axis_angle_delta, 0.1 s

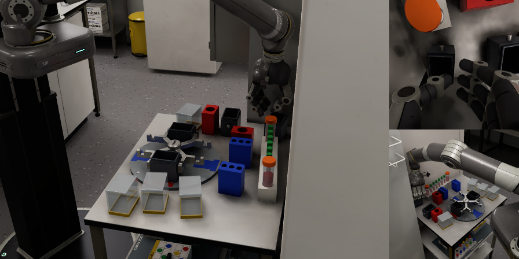R 637 436 943, -9 12 -99, -96 -26 5, 9, tips 0 -16 174, 30 17 177, 0 16 178, -30 16 178. Base. Camera 1343 -735 1637, -57 65 -50, 76 65 -2

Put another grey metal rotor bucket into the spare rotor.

position: 0.1 0.0 -0.5; rotation: 0.60 -0.80 0.04 0.1; gripper: 1.5; thumb: 0.0 -0.4 0.2; index: 0.0 0.2 0.1; middle: 0.0 0.2 0.1; ring: 0.0 0.2 0.1
base: 0.0 0.0 0.0
